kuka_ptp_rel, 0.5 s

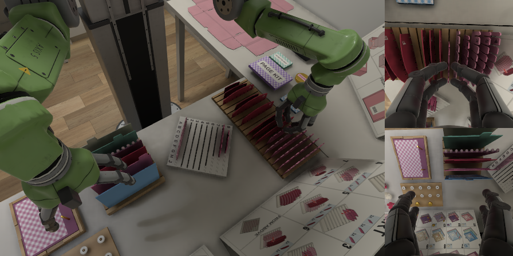R joints 19 -26 86 48 128 138 19, 456 -323 228, 0 0 -100, 0 100 0, 126, tips 18 -74 147, 18 74 147, -18 74 147, -18 -74 147. L joints 6 6 22 73 49 -123 -143, 521 218 95, 2 -10 -99, 100 -1 2, 5, tips 18 11 147, 18 -11 147, -18 -11 147, -18 11 146. Torso joints 841. Base. Camera 643 -239 654, -41 31 -86, 56 83 4

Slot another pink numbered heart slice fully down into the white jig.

R: PTP_REL {A1 -0.07, A2 0.58, A3 -0.34, A4 -0.38, A5 0.04, A6 -0.09, A7 0.13}
L: PTP_REL {A1 -0.06, A2 0.68, A3 -1.40, A4 -0.89, A5 -1.43, A6 2.36, A7 -1.50}
L: GRIP(5.7)
